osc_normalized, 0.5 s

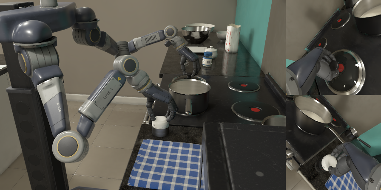R 460 -118 980, 2 0 -100, 95 31 2, 39, tips 11 20 123, 21 72 125, 5 75 123, -12 68 122, -28 70 109. L 556 383 974, 1 0 -100, -94 34 0, 31, tips 15 -24 124, 22 -69 125, 4 -70 126, -12 -63 122, -28 -65 109. Camera 549 -954 1436, -16 90 -40, 99 17 -2

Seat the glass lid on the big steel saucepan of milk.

[0.003, 0.001, -0.002, -0.004, -0.008, -0.624, 0.50, 0.000, 0.000, 0.000, 0.000, 0.000, 0.000, 0.000, 0.000, 0.000, 0.000, 0.000, 0.000, 0.000, 0.000, 0.000, -0.001, 0.000, 0.000, 0.000, 0.000, 0.000, 0.67, 0.000, 0.000, 0.000, 0.000, 0.000, 0.000, 0.000, 0.000, 0.000, 0.000, 0.000, 0.000, 0.000, 0.000, 0.000]
